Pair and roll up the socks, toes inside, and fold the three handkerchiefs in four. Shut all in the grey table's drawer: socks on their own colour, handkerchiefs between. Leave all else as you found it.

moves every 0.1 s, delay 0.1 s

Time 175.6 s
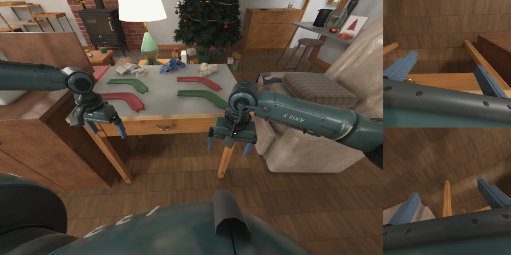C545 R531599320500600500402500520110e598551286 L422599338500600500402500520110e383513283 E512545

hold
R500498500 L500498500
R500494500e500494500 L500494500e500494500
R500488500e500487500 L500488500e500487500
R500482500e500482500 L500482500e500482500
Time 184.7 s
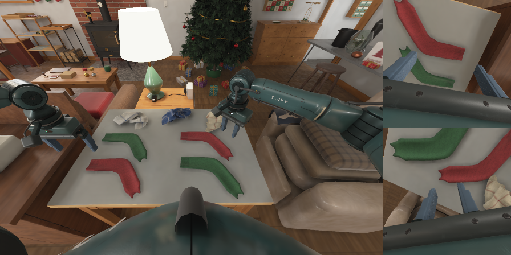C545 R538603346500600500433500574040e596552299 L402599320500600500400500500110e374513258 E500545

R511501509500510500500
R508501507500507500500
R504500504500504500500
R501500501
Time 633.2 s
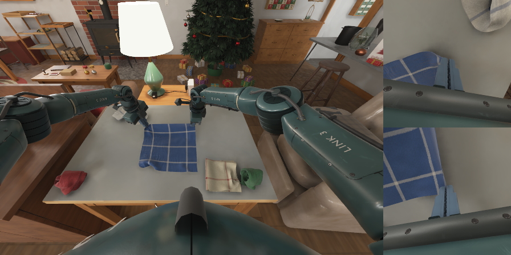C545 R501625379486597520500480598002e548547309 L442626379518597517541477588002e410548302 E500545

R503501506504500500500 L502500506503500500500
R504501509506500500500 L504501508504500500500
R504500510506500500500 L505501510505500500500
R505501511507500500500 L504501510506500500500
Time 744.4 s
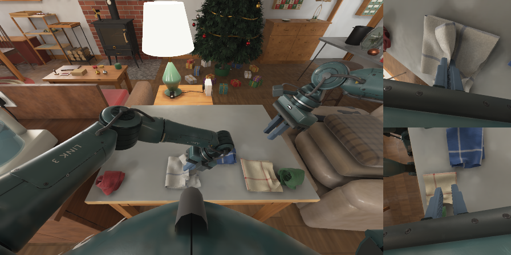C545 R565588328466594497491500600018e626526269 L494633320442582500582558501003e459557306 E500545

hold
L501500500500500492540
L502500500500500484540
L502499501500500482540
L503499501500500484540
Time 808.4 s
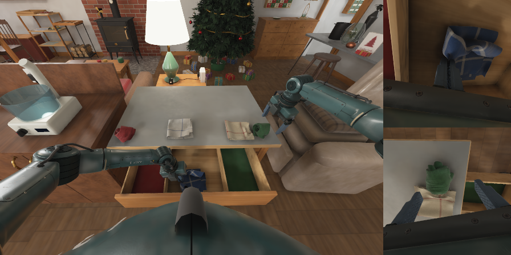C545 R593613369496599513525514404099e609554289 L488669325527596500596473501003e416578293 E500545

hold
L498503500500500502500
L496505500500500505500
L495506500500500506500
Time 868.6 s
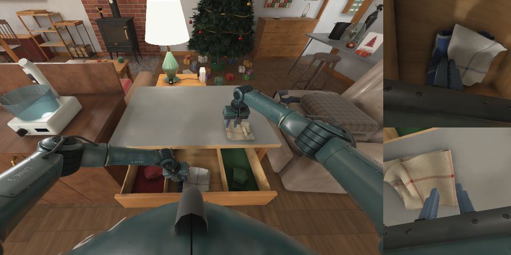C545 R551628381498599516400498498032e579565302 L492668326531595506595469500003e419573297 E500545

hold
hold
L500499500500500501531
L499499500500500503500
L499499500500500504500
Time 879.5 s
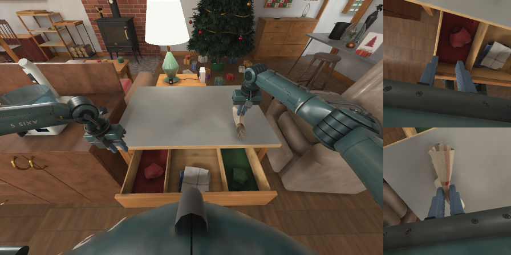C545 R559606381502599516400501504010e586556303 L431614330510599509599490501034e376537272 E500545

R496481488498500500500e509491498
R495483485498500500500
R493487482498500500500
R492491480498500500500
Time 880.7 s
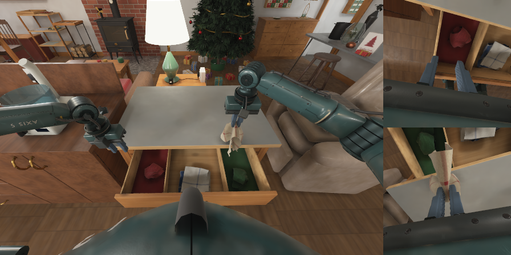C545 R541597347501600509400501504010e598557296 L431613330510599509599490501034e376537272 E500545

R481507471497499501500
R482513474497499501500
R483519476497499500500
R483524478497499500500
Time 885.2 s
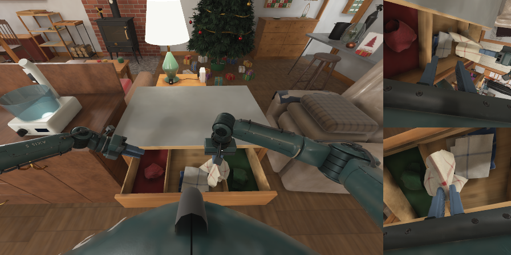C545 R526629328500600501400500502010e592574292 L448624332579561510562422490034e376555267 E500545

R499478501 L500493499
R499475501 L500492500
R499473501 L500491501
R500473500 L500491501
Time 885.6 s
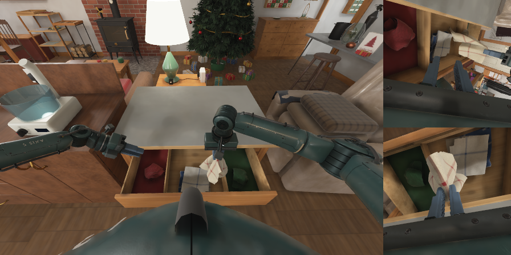C545 R525620328500600502400500502010e592571294 L449621332579561510562422490028e375554266 E500545

R499473500 L501491500501500501500
R499475501 L503491500502501501500
R498476503500501500500e498487507 L505491501504502502500
R498478504500503500500e498481509 L507491502506502502500
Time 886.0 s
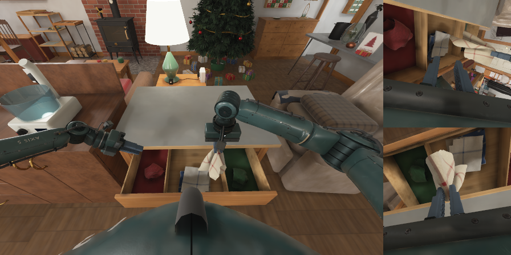C545 R525609328500600502400500502010e592567296 L449617332578562510562423489028e375552266 E500545

R497478506501506499500e498478510 L509490502508503503500e500492502
R497478509501508499500e496477510 L511489503509504504500
R496478512501510499500e494476510 L513489503510504505500
R496479513502512499500e492479509 L514489503511504506500
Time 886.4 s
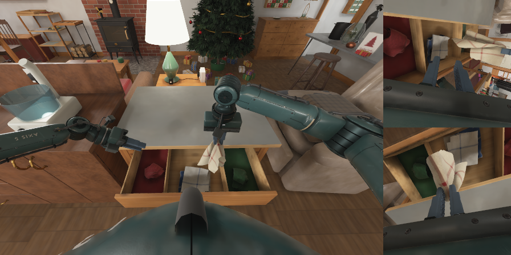C545 R524599331501600503400501510010e591557300 L453612333576564514565428477028e374549267 E500545

R495480514502513498500e489480509 L515489504513505506500
R495481515502514498500e488479509 L517489504514505506500
R495483517501514498500e487482508 L517489504514506506500
R496485517501514498500e487481507 L518489504514506507500
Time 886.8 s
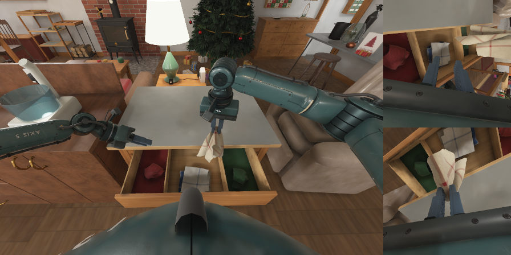C545 R522590337504600504404503529010e587548304 L460608335571567521569440460028e375547268 E500545

R496488516501513498500e488480506 L518489505515505507500
R496490515501512498500e486485506 L518490504515506507500
R496493516500512499500e486491505 L518490504514506507500
R496495517500512499500e484495505 L518490504514505507500
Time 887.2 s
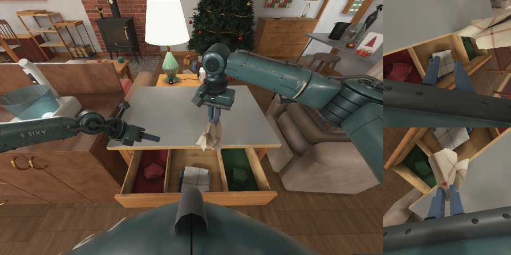C545 R519584345508600504413505549010e579540307 L468603337566569531570460440028e378542274 E500545

R496496519500511499500 L517491504514505506500
R495496520499512499500 L516491504514506506500
R495496520499512499500 L515491504513505506500
R496497520500512498500 L514492504511504505500
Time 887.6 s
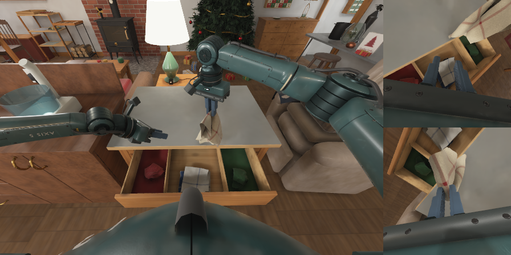C545 R518583352510600501422507563010e573539309 L475599338563567539568478430028e380541277 E500545

R497497519500511498500 L513493503510504504500
R496498517499509499500 L510495502509504504500
R497498514500507499500 L508495502507503504500
R498498511500506499500 L507496502506502503500
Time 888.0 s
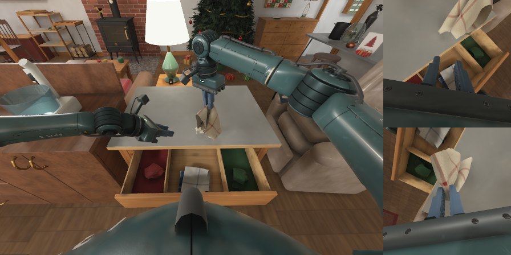C545 R516581360512599497434510574010e563537310 L480596339561565546564494423028e382543281 E500545

R499499506 L504498501
hold
hold
hold
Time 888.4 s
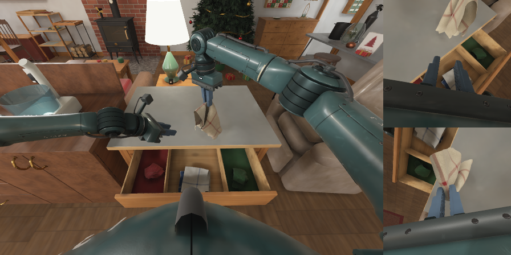C545 R515581363512599496438511578010e559536311 L482595340560564548563500422028e383543282 E500545

hold
hold
hold
hold
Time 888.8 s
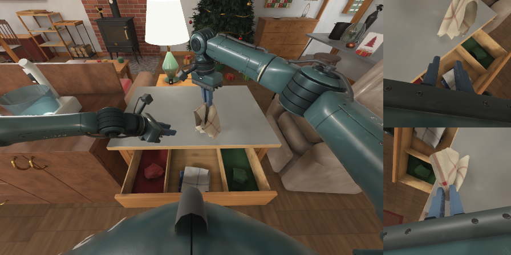C545 R516581363512599496438511578010e559536311 L482595340560564548563500422028e383543282 E500545

hold
hold
hold
hold
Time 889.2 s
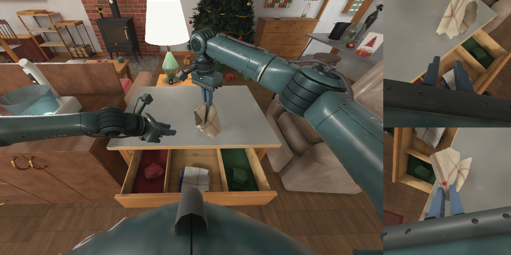C545 R516581363512599496438511578010e559536311 L482595340560564548563500422028e383543282 E500545

hold
hold
hold
hold
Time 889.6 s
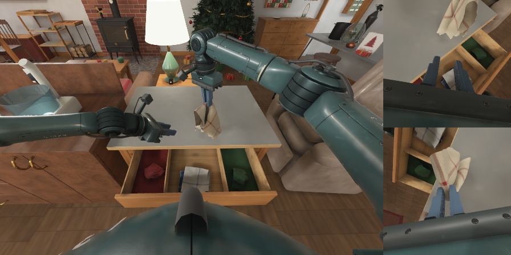C545 R516581363512599496438511578010e559536311 L482595340560564548563500422028e383543282 E500545

hold
hold
hold
hold
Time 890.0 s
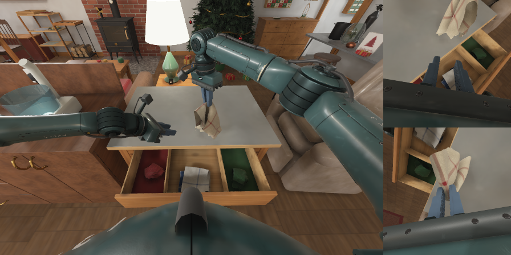C545 R516581363512599496438511578010e559536311 L482595340560564548563500422028e383543282 E500545

hold
hold
hold
hold
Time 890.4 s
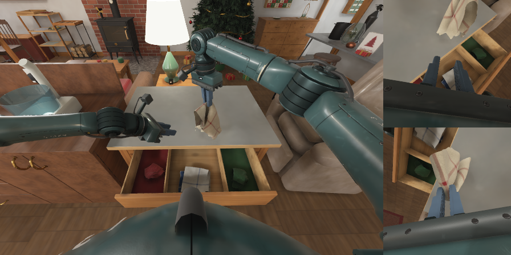C545 R516581363512599496438511578010e559536311 L482595340560564548563500422028e383543282 E500545

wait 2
L501500500500499500493
L505502501500496500500
L510504503500492500500
L514506506500489500500
L516506507501486499500
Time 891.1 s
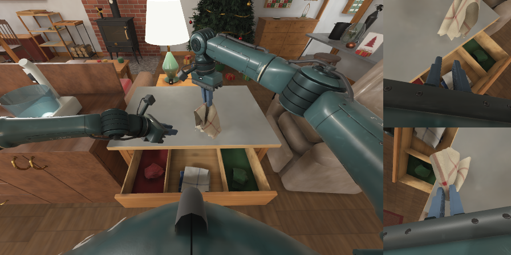C545 R516581363512599496438511578010e559536311 L484596341557564552567500426021e385546284 E500545

L518507507501484499500
L519507507501484499500e528520519
L520507508501483500500e531519520
L519507508501483500500e534518519
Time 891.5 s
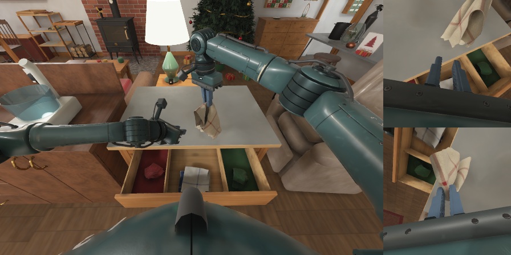C545 R516581363512599496438511578010e559536311 L493599344542563565584500446021e399557293 E500545

L518506507501485500500e533516516
L516505506501487500500e531513513
L513505505501489500500e526511509
L509504504501492500500e520508506
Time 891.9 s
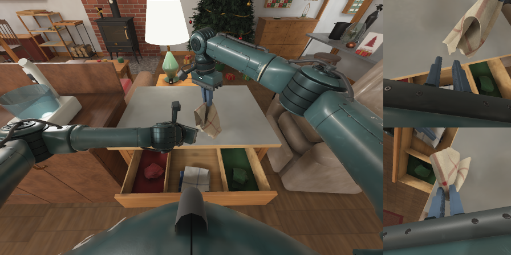C545 R516581363512599496438511578010e559536311 L500601347529562573593500463021e409562298 E500545

L505502502500496500500e510504503
Le503501501
hold
hold
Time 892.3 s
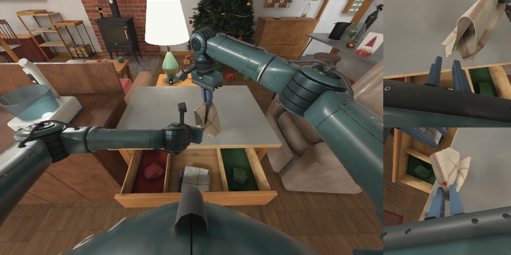C545 R516581363512599496438511578010e559536311 L502602348523562575596500470021e415564300 E500545

L502504504500500500503
L503507509
L505510512
L506511514
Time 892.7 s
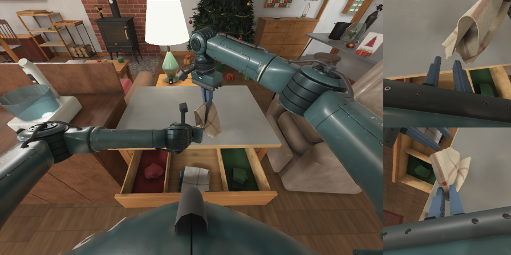C545 R516581363512599496438511578010e559536311 L503604351523562575596500471024e416565300 E500545

L506512514
L505512514
L505510512e507500502
L503507509e506498503
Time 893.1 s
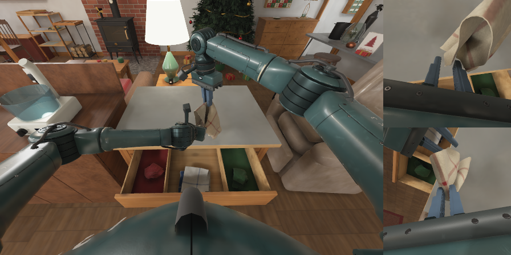C545 R516581363512599496438511578010e559536311 L506610357523562575596500471024e420567300 E500545

L502503505e503498502
L501501501
hold
hold
hold
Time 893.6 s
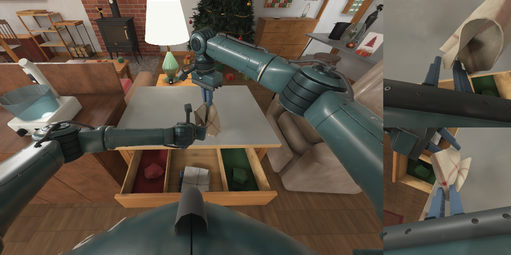C545 R516581363512599496438511578010e559536311 L506611359523562575596500470024e421566301 E500545

hold
hold
hold
L500500500501500500476
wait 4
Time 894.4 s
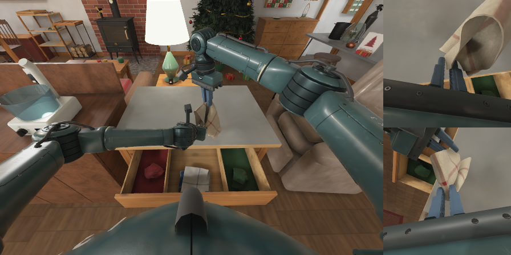C545 R516581363512599496438511578010e559536311 L506611359523561576596501470006e421566301 E500545

hold
hold
hold
hold
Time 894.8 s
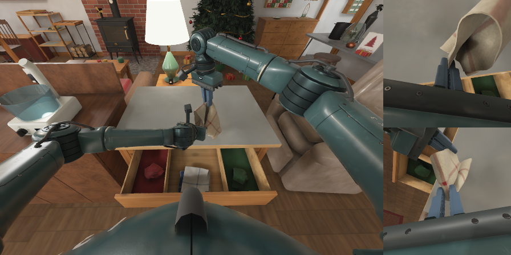C545 R516581363512599496438511578010e559536311 L506611359523561576596500470002e421566301 E500545

hold
hold
hold
hold
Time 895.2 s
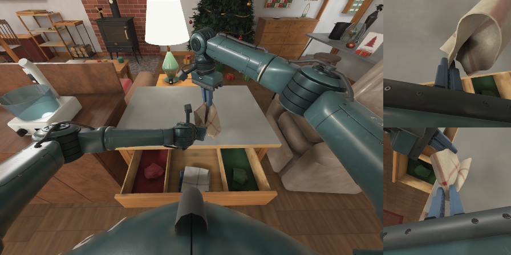C545 R516581363512599496438511578010e559536311 L506611359523561576596500470002e421566301 E500545

hold
R500500502501497501500 L500499501500501501500
R501500503502493502500 L500498502501503502500
R502499504503489503500 L500498502502505503500e497492502
R502499504504487504500 L500498502503506504500
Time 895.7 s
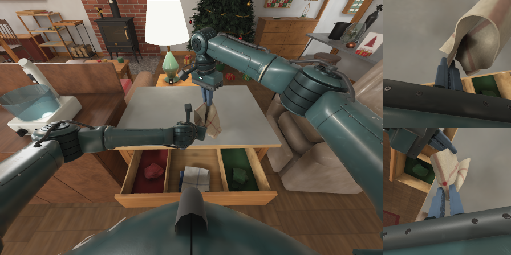C545 R516581364511599498434509575010e561536311 L507610359524561576595502468002e421566301 E500545

R502499505504486504500 L500498502503506504500e497489503
R503499505504486504500 L499498502504506505500
R502499506505485504500 L500497503504507505500e498486504
R503499506505483504500 L500497503504508505500e498483505
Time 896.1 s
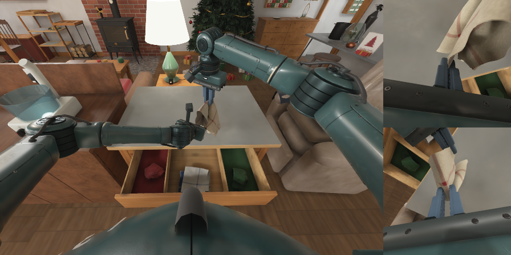C545 R517580366505600506420500560010e567537310 L506610360527559576591510460002e420562302 E500545

R503499506505483504500 L500496503504508505500e499481505
R502499506505483505500 L500496503503508506500e501481505
R502499507505484505500 L501496503503508506500e503476506
R503499507505484504500 L501496503504508505500e505468507
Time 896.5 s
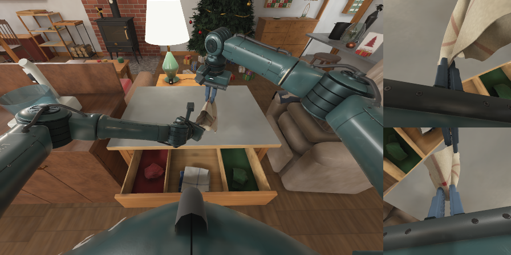C545 R518580369496599515408491537010e573538309 L506608361531557576585519451002e419554305 E500545

R503499507504485504500 L500495503504508505500e507469506
R503500506504486504500 L500496503503507506500e500490501
R503500506504488503500 L500497504503507506500e491512496
R503499507504489502500 L499497504504507506500e491512496
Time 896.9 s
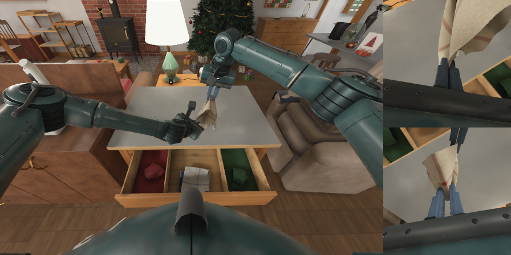C545 R519580372486597519403483514010e578540308 L507607363535555575577529443002e421544307 E500545

R502499507504491502500 L499495504504507506500
R503500506503493501500 L500495503504506505500
R504500506503495501500 L500495503503505505500
R503500507502497501500 L500495504503505506500
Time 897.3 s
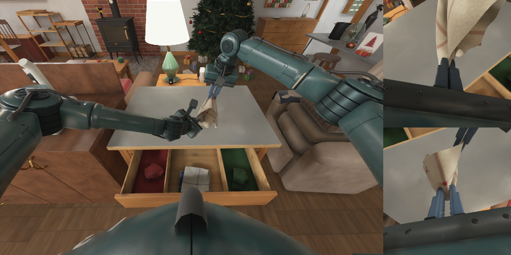C545 R520579374480595523402480500010e580541307 L506605364538554575568539437002e418546306 E500545

R503500507502497500500 L500493505503506506500
R503500507502497500500 L499493505503506506500
R504500507502497500500 L497492505503505507500
R504500507502497500500 L498492505503505507500
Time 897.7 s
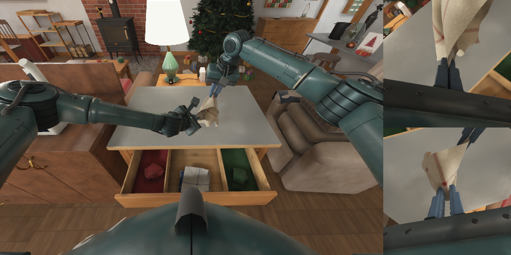C545 R522579377479595525402480494010e580541307 L506602366540554574559547434002e419541306 E500545

R504500508502497500500 L499491505503506507500
R504500508502498500500 L498491505502506507500
R504500508502498500500 L497490506503505507500e503480500
R504500507502498499500 L497490506503505507500e504481500
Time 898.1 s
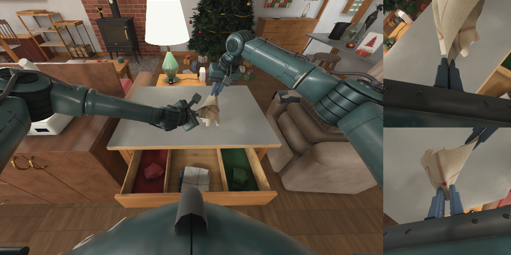C545 R523579381478594526403480489010e580541307 L505598368540555573548556432002e419535306 E500545

R504500507502498499500 L497490506503505507500
R504500507502498500500 L497490506503504506500
R504500507502498500500 L498491505502504506500
R504500507 L498491505502504506500e501491499
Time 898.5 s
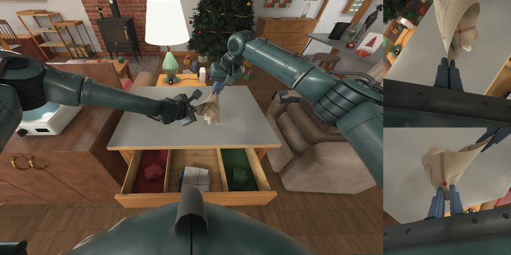C545 R525579384477593528403481486010e580542307 L504594371539556573537563432002e421528306 E500545

R503499506502499500500 L497492504502504506500e499496499
R503499506 L497493504502504505500
R503500505501499499500 L498493504502503504500
R503500504501499499500 L498494504502502504500
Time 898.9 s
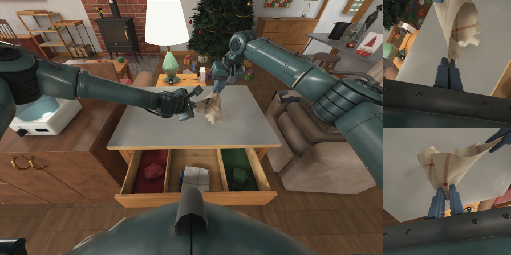C545 R527579387477592530403481484010e579541307 L503591373539557572527568432002e421525306 E500545

R502500504501499499500 L498495503502502503500
R502500503501499500500 L499496502501502503500e497500499
R501500502 L499498501e496502499
Le499501500
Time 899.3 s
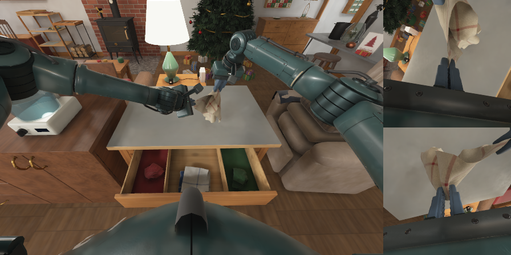C545 R527579388477592531403482482010e578541308 L502588374538557572521571433002e421523305 E500545

hold
hold
hold
hold
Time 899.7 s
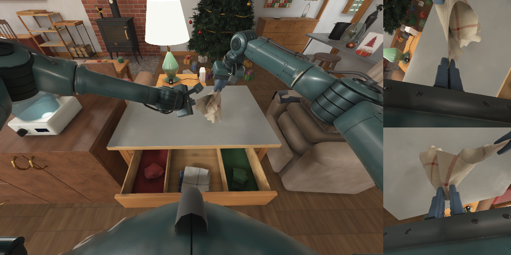C545 R527579388477592531403482482010e578541308 L502588375538557572521571433002e421523305 E500545

hold
hold
hold
hold
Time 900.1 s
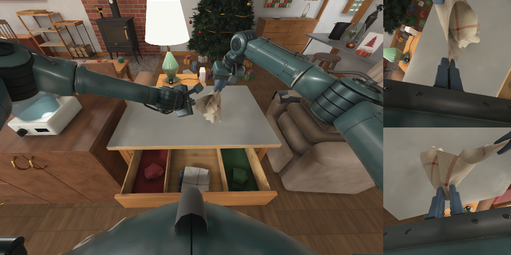C545 R527579388477592531403482482010e578541308 L502588374538557572521571433002e421523305 E500545

hold
hold
hold
hold
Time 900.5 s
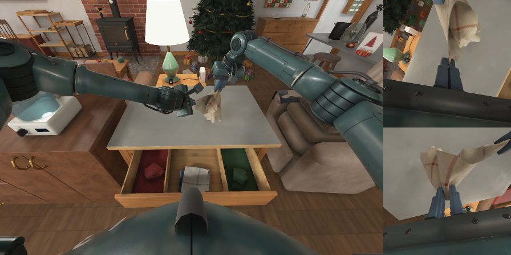C545 R527579388477592531403482482010e578541308 L502588374538557572521571433002e421523305 E500545

hold
hold
hold
hold
